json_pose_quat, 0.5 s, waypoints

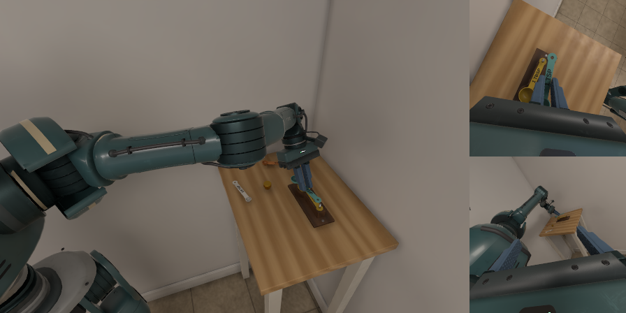R 288 -95 365, -1 99 -12, 94 -3 -33, 110. L 319 664 97, 44 -19 -88, -37 -93 2, 13. Base. Camera 505 186 631, -53 55 -64, 77 64 -8
{"right": {"position": [0.288, -0.095, 0.365], "rotation": [0.543, -0.609, -0.434, -0.381], "gripper": 0.110}, "left": {"position": [0.319, 0.664, 0.097], "rotation": [0.055, 0.952, -0.182, 0.241], "gripper": 0.013}, "base": [0.000, 0.000, 0.000]}

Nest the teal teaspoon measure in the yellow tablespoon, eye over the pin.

{"left": {"position": [0.316, 0.698, 0.077], "rotation": [0.081, 0.922, -0.287, 0.247], "gripper": 0.007}}
